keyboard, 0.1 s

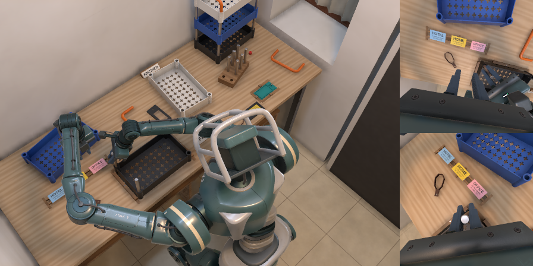R -346 1476 837, -49 87 -10, -23 -1 97, 13. L -424 1360 791, 0 100 0, 73 0 68, 27. Base. Camera 2317, 1 84 55, 100 -1 0

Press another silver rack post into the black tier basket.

R> r2 x13
